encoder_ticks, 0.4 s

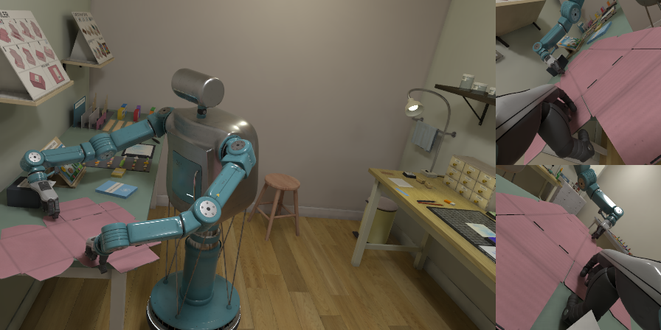R joints 73 15 -35 37 82 -87 -86, 622 -157 799, 0 14 -99, -3 99 14, 25, tips 17 19 106, 16 75 107, 6 44 74. L joints 71 26 -47 49 96 -80 -80, 609 183 796, 0 -16 -99, -4 99 -16, 25, tips 16 -19 106, 16 -75 108, 6 -44 74. Torso joints 220. Base. Camera 1068 1160 1570, -70 -63 -34, -70 69 16
2880,2223,1646,2468,2987,1058,1073,25,17,19,106,16,75,107,6,44,74,2851,2342,1512,2603,3145,1136,1140,25,16,-19,106,16,-75,108,6,-44,74,220,0,0,2048

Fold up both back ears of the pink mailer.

2877,2214,1647,2467,2988,1061,1070,26,16,18,107,16,75,108,6,44,74,2852,2336,1510,2609,3141,1140,1151,26,16,-19,106,16,-76,107,6,-44,74,220,0,0,2048
